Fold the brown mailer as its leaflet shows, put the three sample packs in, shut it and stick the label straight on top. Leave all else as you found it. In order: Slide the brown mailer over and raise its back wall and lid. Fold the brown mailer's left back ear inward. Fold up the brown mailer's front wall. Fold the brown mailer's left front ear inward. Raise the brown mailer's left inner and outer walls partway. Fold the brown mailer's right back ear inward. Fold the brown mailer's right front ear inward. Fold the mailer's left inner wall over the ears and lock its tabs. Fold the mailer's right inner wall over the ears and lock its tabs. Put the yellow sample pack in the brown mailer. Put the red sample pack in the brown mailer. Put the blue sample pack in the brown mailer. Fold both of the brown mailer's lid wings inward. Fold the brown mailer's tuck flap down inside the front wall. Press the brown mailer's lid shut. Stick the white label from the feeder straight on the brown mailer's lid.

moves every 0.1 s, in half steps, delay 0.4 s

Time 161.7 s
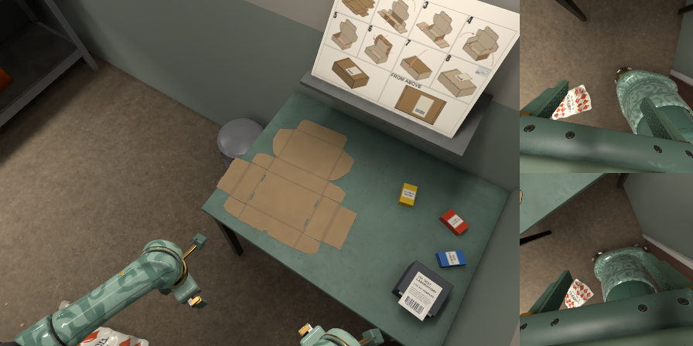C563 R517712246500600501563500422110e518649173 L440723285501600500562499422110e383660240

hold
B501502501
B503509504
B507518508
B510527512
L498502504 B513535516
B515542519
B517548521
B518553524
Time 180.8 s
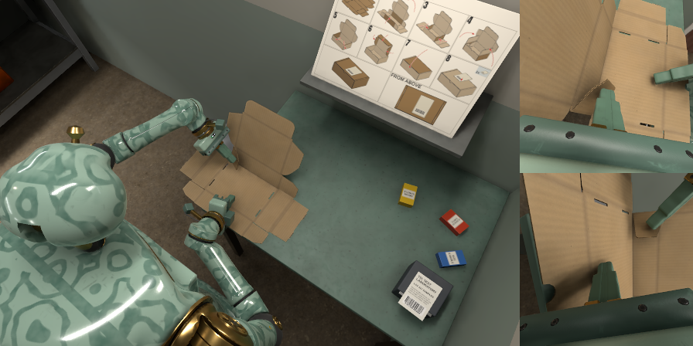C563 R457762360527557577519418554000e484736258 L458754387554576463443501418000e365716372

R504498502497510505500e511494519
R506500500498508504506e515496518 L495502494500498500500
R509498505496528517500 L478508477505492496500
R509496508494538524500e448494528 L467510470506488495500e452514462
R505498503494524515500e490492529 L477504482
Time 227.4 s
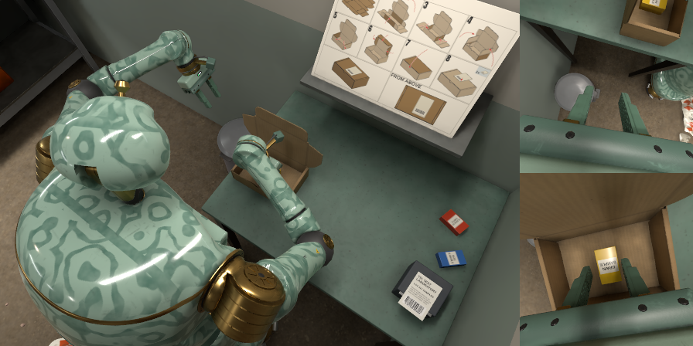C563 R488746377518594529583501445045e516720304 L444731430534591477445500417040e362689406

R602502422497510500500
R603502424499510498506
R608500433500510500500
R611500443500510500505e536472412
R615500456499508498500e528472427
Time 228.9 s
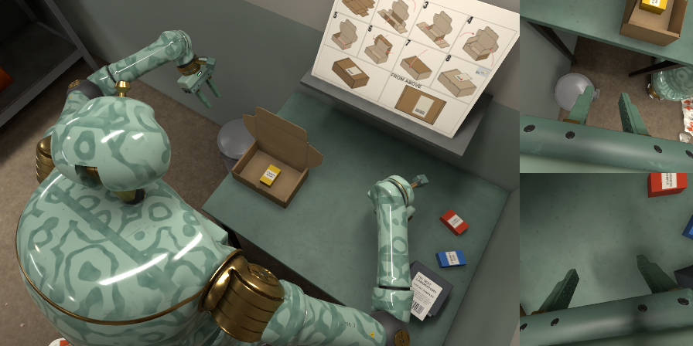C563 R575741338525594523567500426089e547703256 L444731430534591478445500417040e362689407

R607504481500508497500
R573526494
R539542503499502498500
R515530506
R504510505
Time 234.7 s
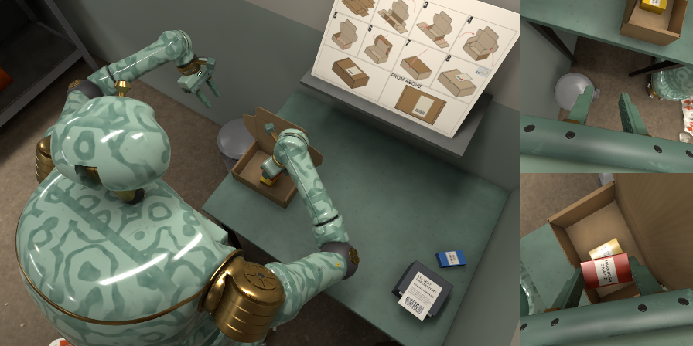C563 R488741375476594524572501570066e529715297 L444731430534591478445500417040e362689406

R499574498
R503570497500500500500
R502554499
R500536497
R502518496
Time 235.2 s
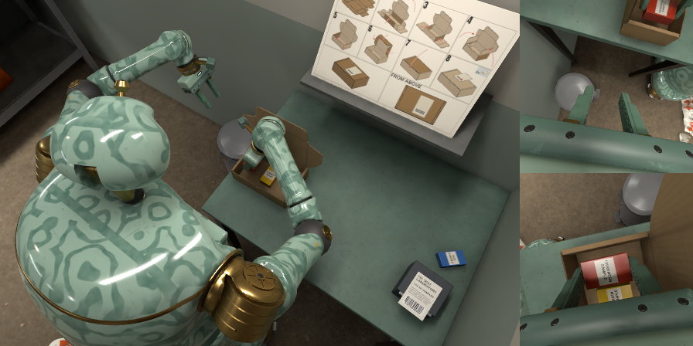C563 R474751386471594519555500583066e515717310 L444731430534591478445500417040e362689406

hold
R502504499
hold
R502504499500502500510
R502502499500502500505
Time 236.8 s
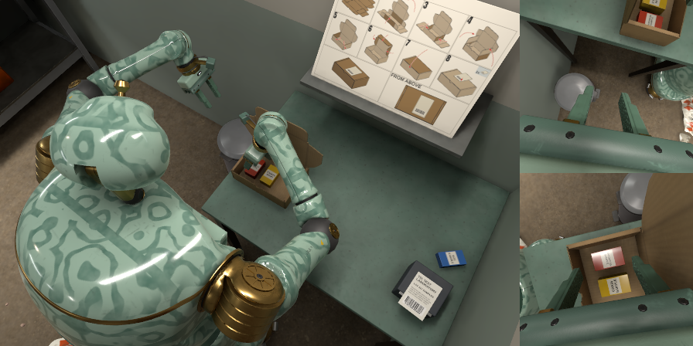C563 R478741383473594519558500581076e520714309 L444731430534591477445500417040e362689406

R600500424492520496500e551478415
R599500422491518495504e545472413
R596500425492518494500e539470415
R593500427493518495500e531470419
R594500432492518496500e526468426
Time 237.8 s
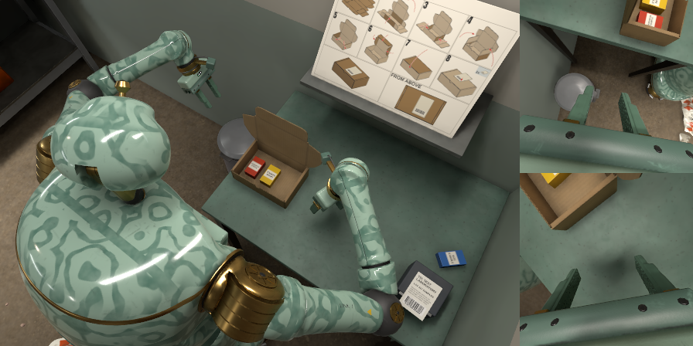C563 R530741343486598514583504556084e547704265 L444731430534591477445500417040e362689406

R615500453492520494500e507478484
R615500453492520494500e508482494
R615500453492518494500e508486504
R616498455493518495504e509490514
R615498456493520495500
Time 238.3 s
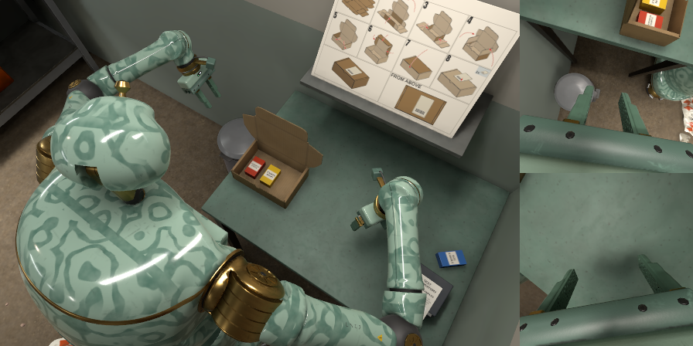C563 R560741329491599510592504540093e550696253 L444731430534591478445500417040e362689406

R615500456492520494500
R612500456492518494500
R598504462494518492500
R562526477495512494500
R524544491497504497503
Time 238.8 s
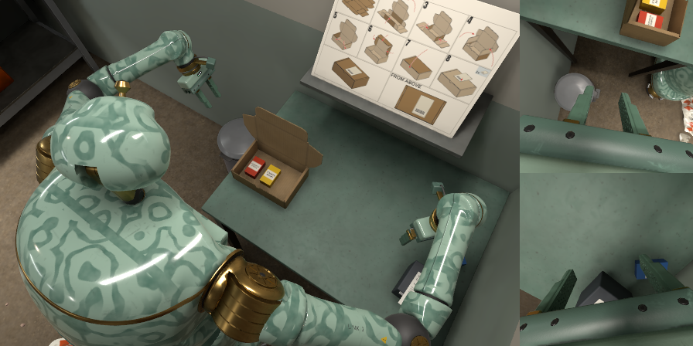C563 R592741317496600505597503522097e553692255 L444731430534591478445500417040e362689406

R506532498
hold
hold
hold
R500500500
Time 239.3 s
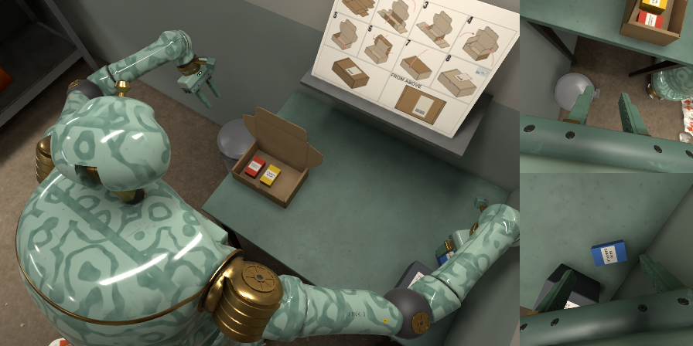C563 R612747308499600500600501510100e554691266 L444731430534591478445500417040e362689406

hold
hold
hold
R500522500
R502544499
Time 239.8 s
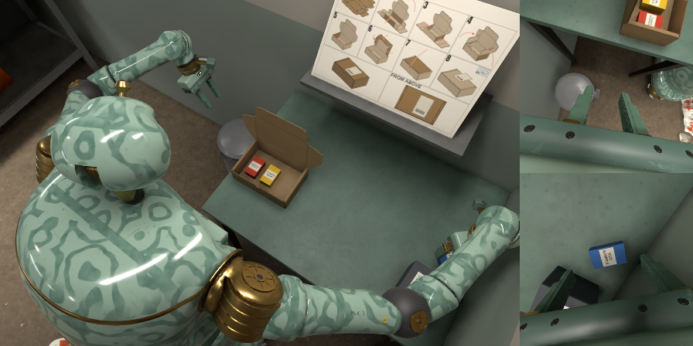C563 R613748308500600500600500510100e554691266 L444731430534591478445500417040e362689406

R503550497
R502546499499498498497
R502538499
R499528498
R499514498
hold
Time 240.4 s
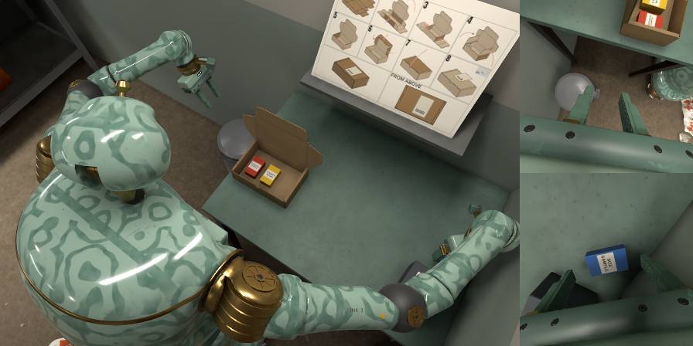C563 R613756308499600500600501510100e553694269 L444731430534591478445500417040e362689406

hold
R500498500502500499464
hold
hold
hold
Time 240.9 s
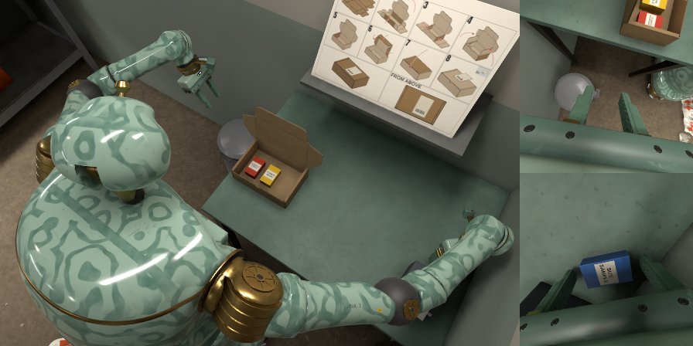C563 R613763308500600499599500510097e552695271 L444731430534591478445500417040e362689406

hold
R499498498500500500494
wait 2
R503450500
R498404501
R478404508501498502500
R456426519500492503500
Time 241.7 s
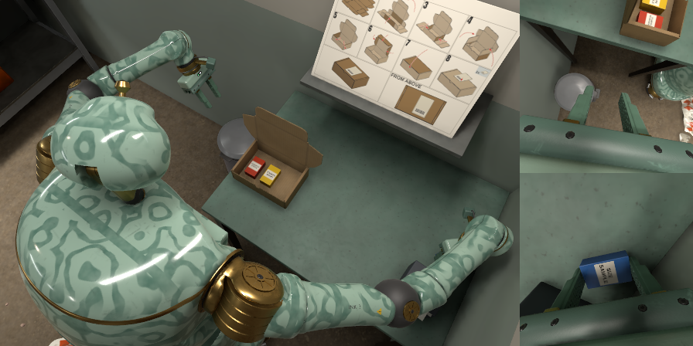C563 R613763308500600500599500510066e552695270 L444731430534591478445500417040e362689406

R432458531500486503500
R411482540500480503500
R400494545500478503500
R394498547501478502500
R394498547501478502500
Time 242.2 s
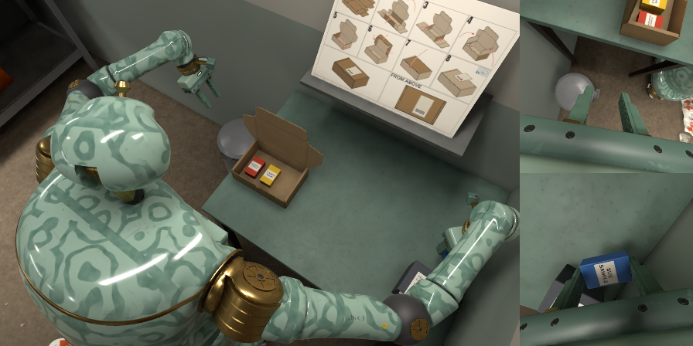C563 R607743311501600500599499515066e554692263 L444731430534591477445500417040e362689406

R394498547500476503500
R394498547500476503500
R392498549500478503500
R394498547500478500500
R394498547501476502500e491522539
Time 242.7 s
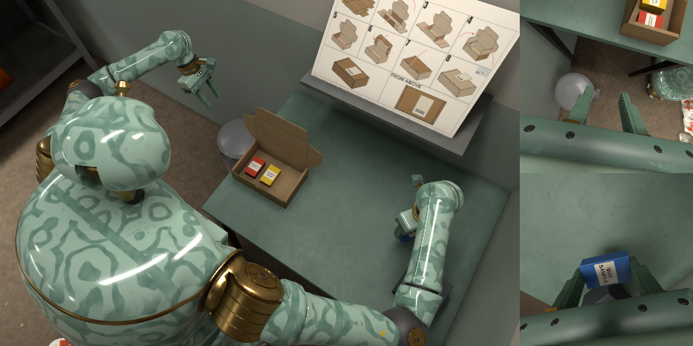C563 R579742324501600500594499535066e552694256 L444731430534591477445500417040e362689406

R395498546500478503500e489524549
R394496547500478500500e488520557
R398496549500478500500e486518561
R400498552501478502500
R403498555501478502500
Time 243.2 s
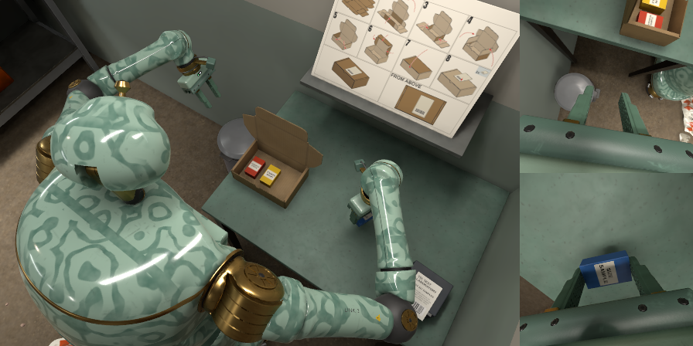C563 R550742337500600500584500554066e550698263 L444731430534591478445500417040e362689406

R405498561500478500500
R408498564500478500500e462512589
R410498567501478502500e453514587
R418502564501478502500e449514576
R427512556501482502500e446516563
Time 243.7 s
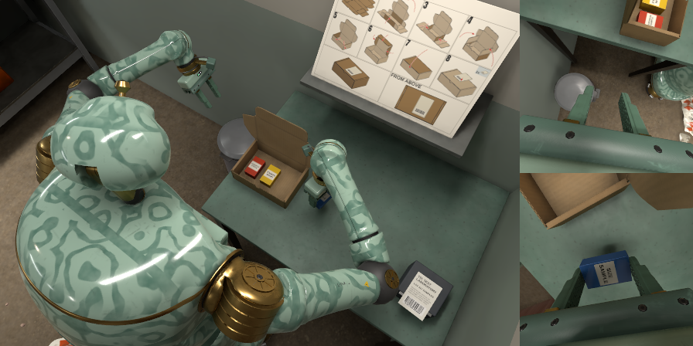C563 R523742351500600500571500571066e546703282 L444731430534591478445500417040e362689406

R456540532500490500500e451532526
R486564509502496499500
R499572498
R502566496
R502550496
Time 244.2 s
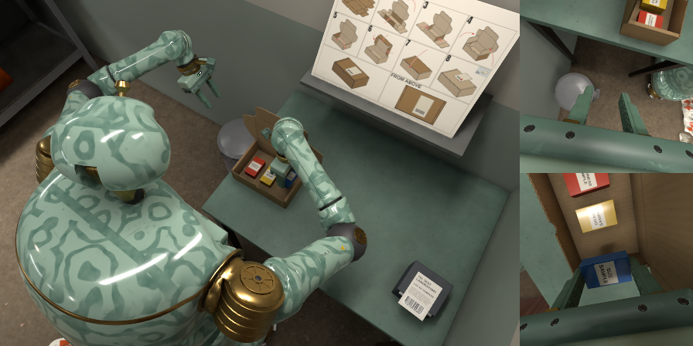C563 R500744368500600499556501583066e533706304 L444731430534591478445500417040e362689406

R503534497
R503518497
hold
hold
hold
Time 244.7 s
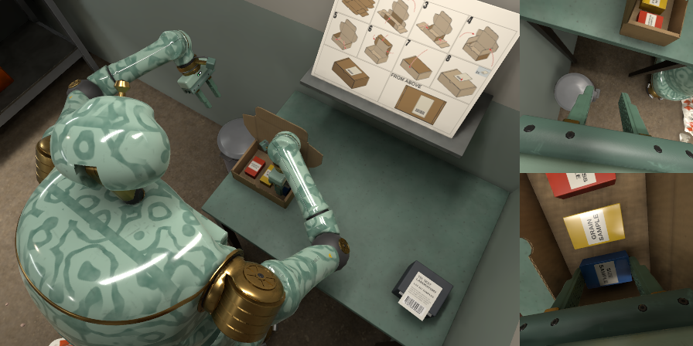C563 R500761369500600500555500583066e524716301 L444731430534591478445500417040e362689406

R502502499500500500510
R502496499500500500507
R500470497
R500440497
R500416500
R504402499501500504500e541450521
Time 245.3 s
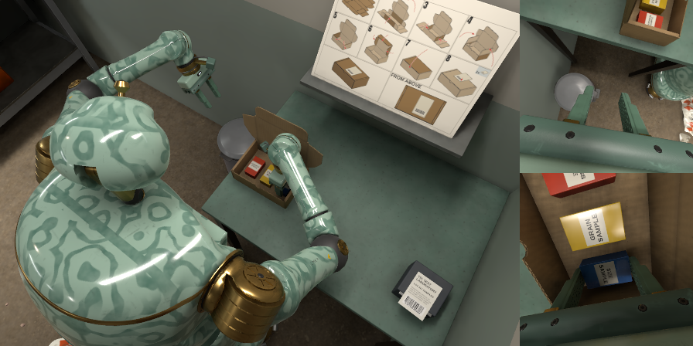C563 R500762369500600500555500583076e524717301 L444731430534591478445500417040e362689406

R524408485511500519500e549472474
R544424468522500536467e549500425
R557430460529502547500e540512398
R557436462529502544500e527514402
R535460476519500526500
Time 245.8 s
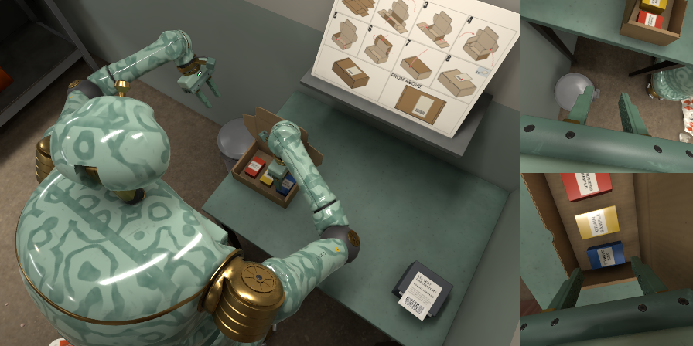C563 R500745368499600501555500583073e531709304 L444731430534591477445500417040e362689406

hold
R502498499
hold
hold
hold
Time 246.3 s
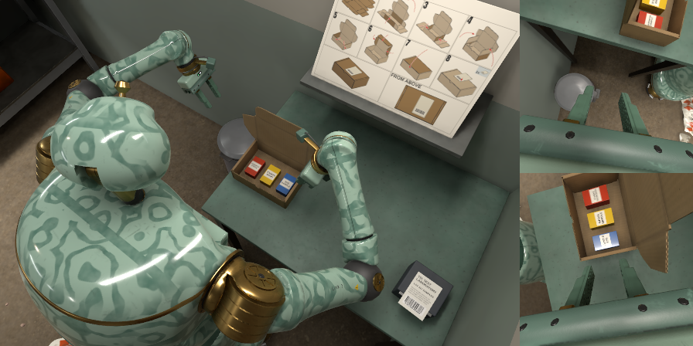C563 R512727360467592522555499583040e540710284 L444731430534591478445500417040e362689406

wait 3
R499500498
hold
R500500500
R500500500
hold
B499500500
B490500500
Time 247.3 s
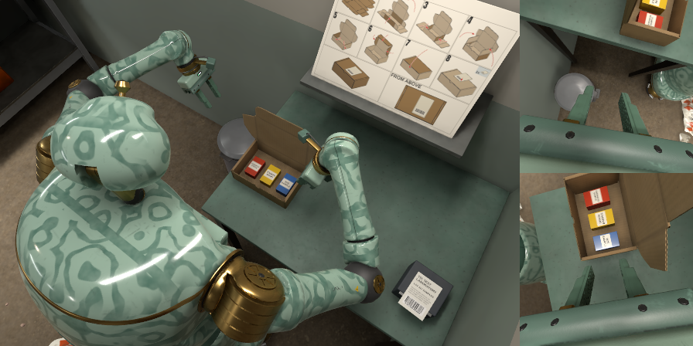C563 R513728360467592522555500583040e540710283 L444731430534591478445500417040e362689406

R499498498501500502500 B475500500
B461500500
R495496494500500500500 B455501500
B457501500
R501500502 B467500500
B484500500
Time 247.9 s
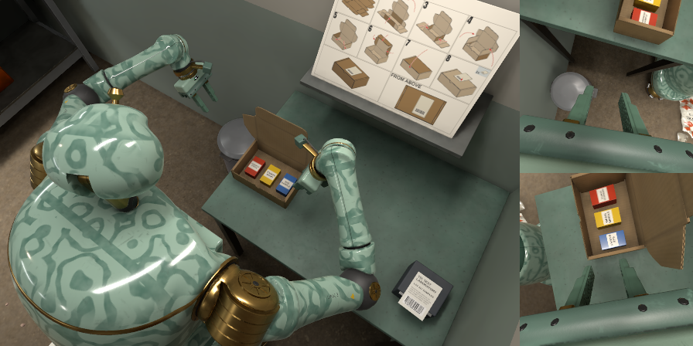C563 R509728354466591523555500583040e537710279 L440732425534591477445500417040e360689402

hold
hold
hold
hold
hold
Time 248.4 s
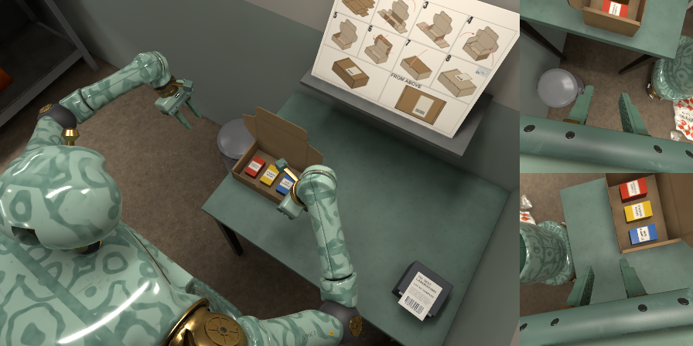C563 R498727340466591523555500583040e526710264 L430731410535591478445501417040e348689387

hold
R527484529 L536484490497500500500
R552470558498498501500 L574470480
R562468571e505460569 L590468477497500500500
R562466571498500501500e499460571 L587468476496498498500
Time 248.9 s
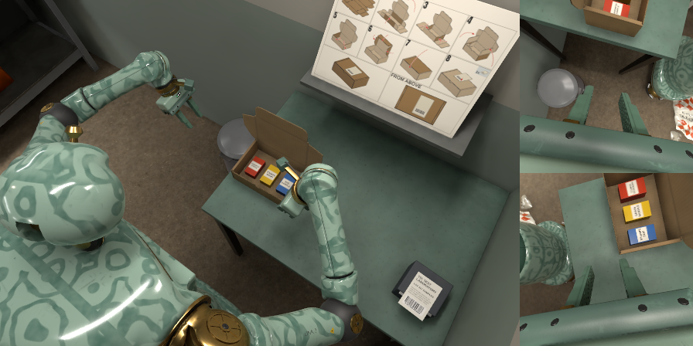C563 R499728341466591522555500583040e526710264 L430731411534591478445500417040e349689387

R559466568498500501500e495456572 L581466482496498498500
R559472568 L577472495497500500500
R560480575 L569482526
R554490577 L558490551
R531496550 L533496540
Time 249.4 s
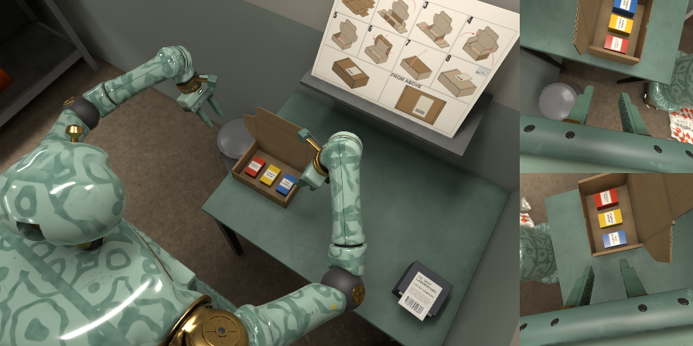C563 R513720357464591520554503584040e528702278 L450724406535590475445498416040e364688391

hold
R502498499
L497498500
hold
hold
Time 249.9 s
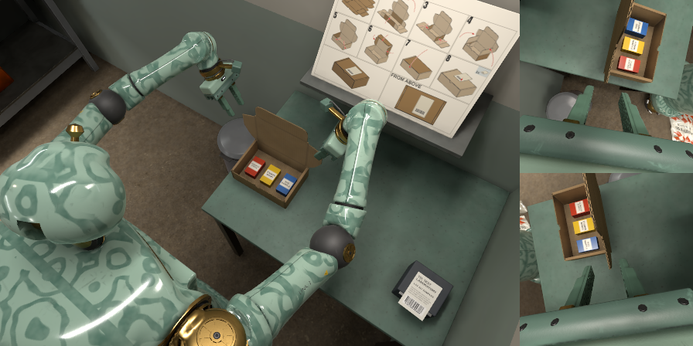C563 R525717373463591519554504584040e523689297 L465721413534590473445496417040e384683391

hold
L497498500
L497498500
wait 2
R490524506 L509524489500498500500
R481550511500500500483 L520550480500496500483
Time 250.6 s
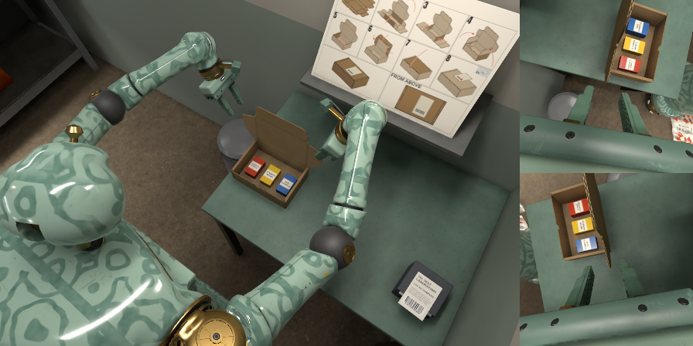C563 R525717373464591520554503584040e523689297 L464720414535590474445497416040e384683391

R478556511 L521554482500496500500
R482544507500500500490 L517542486500498500481
R488522505 L509524492
R494506500502504499487 L502506496500496500487
R496498495500526497500 L497498490500474500500
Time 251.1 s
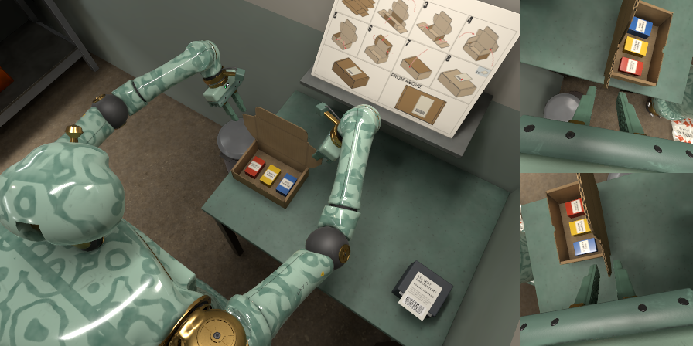C563 R522724375464591520554503584023e521692297 L467728411535590474447497415023e384686390

R492498491499550498500e505538465 L492498481503452500500
R488498489499560498500e502542462 L492498478503442500500
R488498492499562498500e500534466 L494498477501440502500
R488500492497560500500 L496496477500440503500
R486500493496560498500 L499496477501440502500
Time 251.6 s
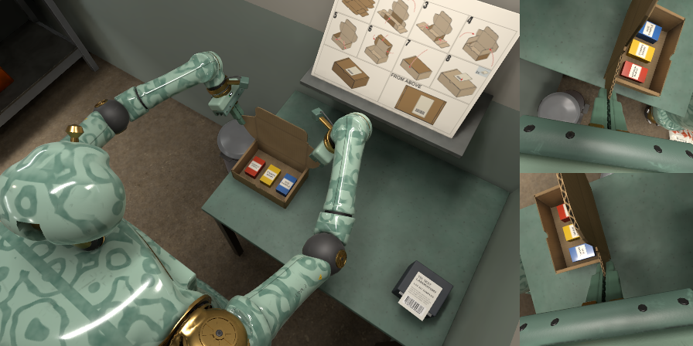C563 R520729375468591525565503576002e519697295 L468732409538590480459497409002e384690389

R486500496496562498500 L504496476501440502500
R486500496496562498500 L506498476501440502500
R486500499496560498500 L509498479501442502500
R486500502497560497500e479510512 L510496481501442502500
R486500502497560497500e474510519 L513498481501442502500
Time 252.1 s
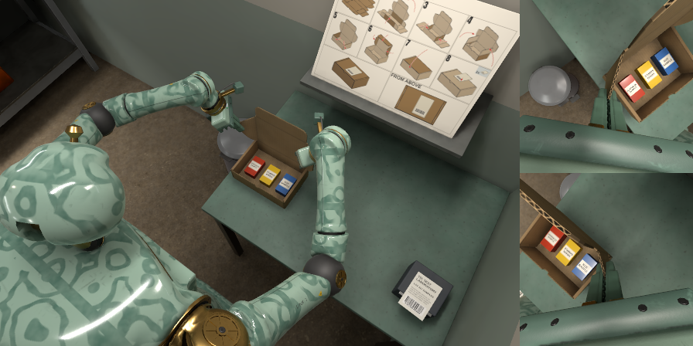C563 R517729373488592538597502526002e519706286 L467732402542591505516498401002e373692389

R487500503499560498500 L516498482501442502500
R487500506499560498500 L520496483501440502500
R487500506500556497500 L518498485503444500500
R485504492512534490500 L503506482515468490500
R481510477527510480500 L488514476529490481500
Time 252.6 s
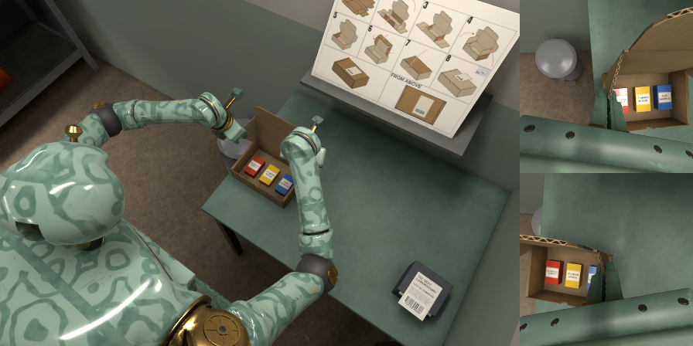C563 R514728373512592537595501468002e515709287 L470732397532591527566499425002e380692388

R479516468535500476500 L481520474536498478500
R481520471536498475500 L484524477539500478500
R485524473535496473500 L486526483540504479500
R485526473535492473500 L486528486541506481500
R487530475534492472500e522508430 L487530487541506481500
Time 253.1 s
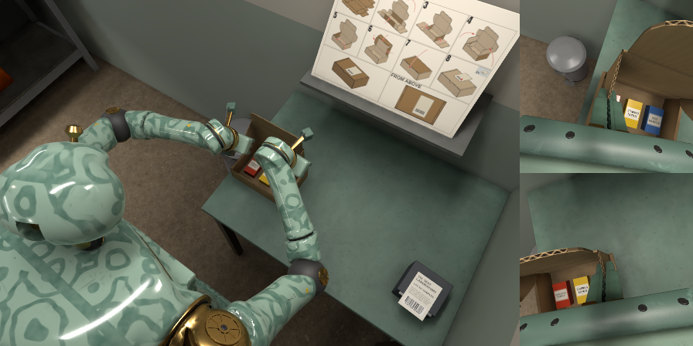C563 R510730371533584543579501439002e510714286 L471734391530582549587498451002e386695386

R488532476534492472500e517504439 L488532489541506481500
R489534481535496473500e504510449 L491534492541502481500
R489534483533498477500 L493530495539500481500
R494524490520498486500 L497518497524498488500
L500504500
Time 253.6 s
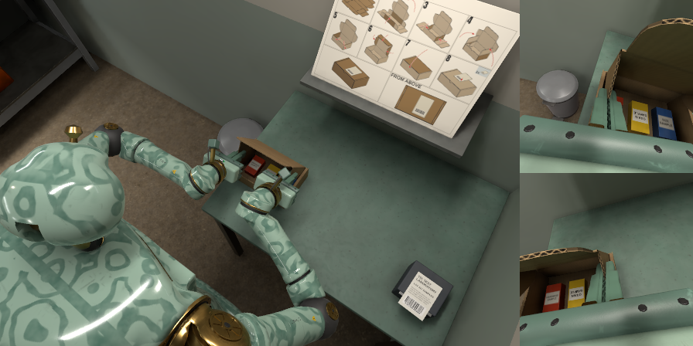C563 R506736364548552571582501443002e515720265 L467742386548549572584498445002e377705381

R499504498 L501498502501498502500
R499504498
hold
R500498500500500500500
hold
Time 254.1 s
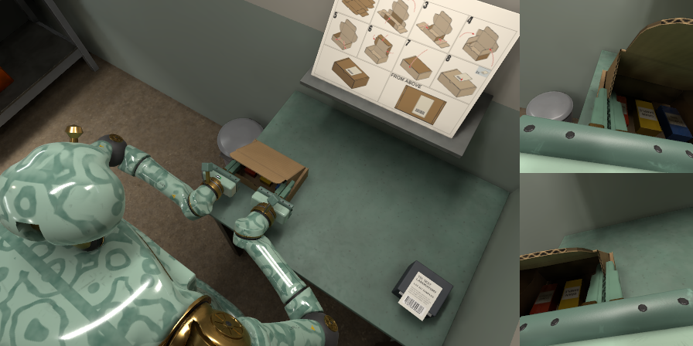C563 R504740362553528580583500444002e515722257 L466747385554526580583499444002e376712376

hold
hold
R500498500500500500500
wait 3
R499500498500500500512
hold
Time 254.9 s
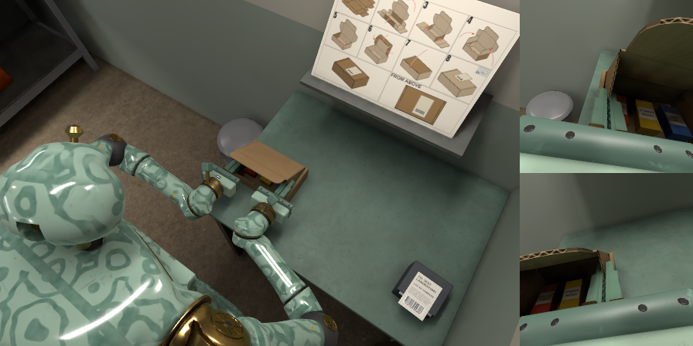C563 R504740362554529579583500444002e514723257 L466748385554527580583499444002e376712376

hold
R489492481498498501500
R470484449498496501500
R481476446491484508500
R509472467479464515500e585428458
R529470481470450520500e615386463
